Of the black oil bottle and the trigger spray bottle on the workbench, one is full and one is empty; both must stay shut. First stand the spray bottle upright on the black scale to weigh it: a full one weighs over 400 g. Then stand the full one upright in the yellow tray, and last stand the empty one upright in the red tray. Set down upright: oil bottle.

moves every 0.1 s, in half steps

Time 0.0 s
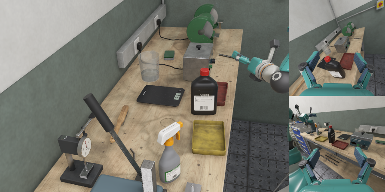C533 R672648594405507468468500595096e757599565 L585632507479507598589542516096e646589485

R500498500 L500498500
L497498497500496500500
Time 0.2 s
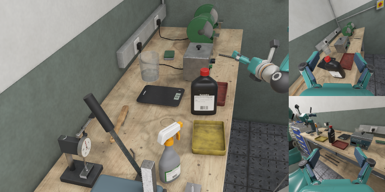C533 R672648594405507468468500595096e757599565 L585632507479507598589542516096e646589485

L490500491499492497500
L482502484497484495500
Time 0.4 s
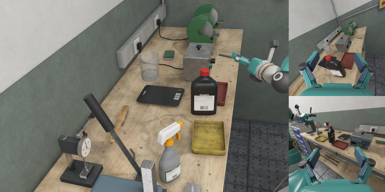C533 R672648594405507468468500595096e757599565 L583633506475508597589541520096e646589485

L474504477496476494500
L467504471494470492500
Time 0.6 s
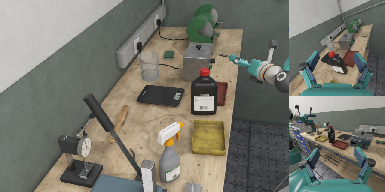C533 R672648594405507468468500595096e757599565 L580633503466510593588540528096e647589487

L464506467495468490500
L460506466495466490500
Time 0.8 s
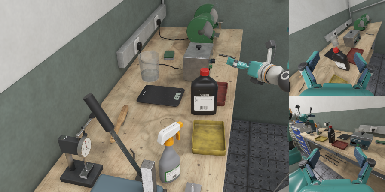C533 R672648594405507468468500595096e757599565 L577634500458513590586537535096e648589489

L460506468495466490500
L462506469497464489500
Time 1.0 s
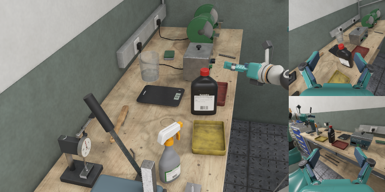C533 R672648594405507468468500595096e757599565 L571635496445517581581534548096e649589491

L462506467497464489500
L461506464497464489500
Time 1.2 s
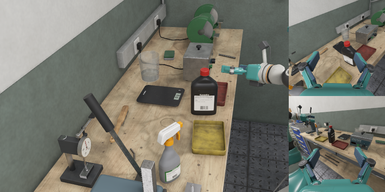C533 R672648594405507468468500595096e757599565 L567636492435521573575531558096e650589492

L461506464497464489500
L463506465499464489500
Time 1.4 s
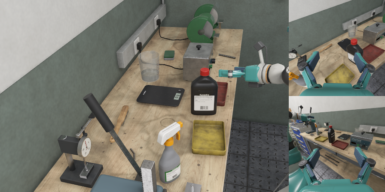C533 R672648594405507468468500595096e757599565 L563637488427524564568528568096e652589493

L465506466499466489500
L465506466500466487500
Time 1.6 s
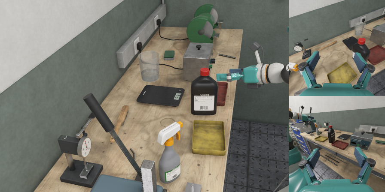C533 R672648594405507468468500595096e757599565 L559638485420527554560525576096e655589493

L462506467500464487500
L463506465502464488500
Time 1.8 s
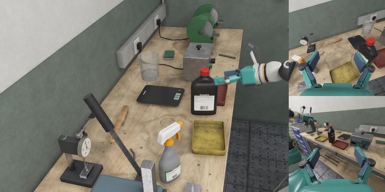C533 R672648594405507468468500595096e757599565 L555639482416530546553523582096e657589492

L465506466502466488495
L463506465502466488500
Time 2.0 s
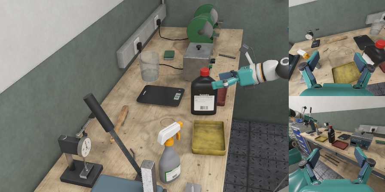C533 R672648594405507468468500595096e757599565 L550640477412535532540519589094e659589489

L465506466502464486490
L465504466504464487500
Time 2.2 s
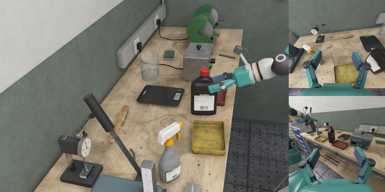C533 R672648594405507468468500595096e757599565 L546641474410539521529516594086e660589486

L465504466506466489495
L465506466505466491500
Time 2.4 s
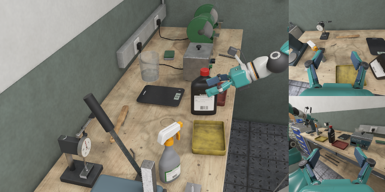C533 R672648594405507468468500595096e757599565 L542641470410542510517513598081e659589482

L465504466505464491495
L465504466505464491500
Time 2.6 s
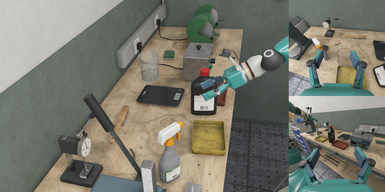C533 R672648594405507468468500595096e757599565 L538642466411545499504511599076e657589478

L467504466505464491495
L467504466504464493500
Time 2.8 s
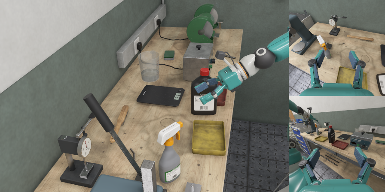C533 R672648594405507468468500595096e757599565 L535643463413549488491509599072e653589475

L467504466506464496500
L467504466505464497500
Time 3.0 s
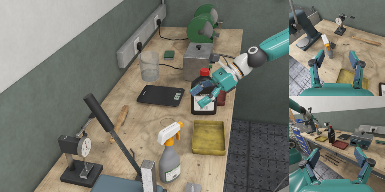C533 R672648594405507468468500595096e757599565 L531644459416550478478507597072e648590473

L469504467505464497500
L469504467505464497500
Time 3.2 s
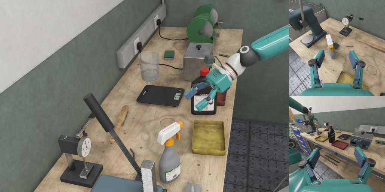C533 R672648594405507468468500595096e757599565 L527645455421552468465505594072e643590471

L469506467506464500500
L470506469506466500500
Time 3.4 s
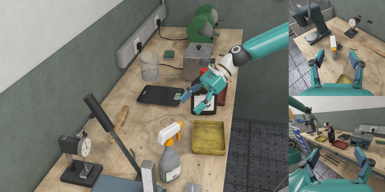C533 R672648594405507468468500595096e757599565 L524646452426553459453503588072e636591471

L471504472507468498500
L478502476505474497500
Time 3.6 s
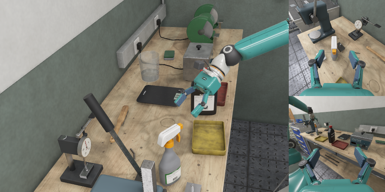C533 R672648594405507468468500595096e757599565 L521647449432555452443501582072e630593471

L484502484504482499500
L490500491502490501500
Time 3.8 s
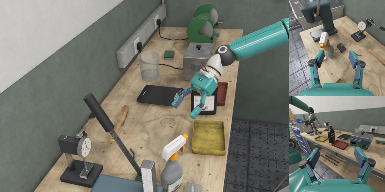C533 R672648594405507468468500595096e757599565 L519647448435556449438500579072e627594472

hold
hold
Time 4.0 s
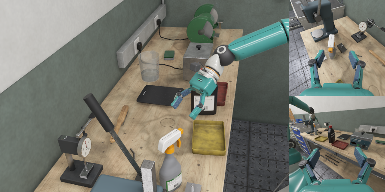C533 R672648594405507468468500595096e757599565 L519647447435556448438500578072e626594472

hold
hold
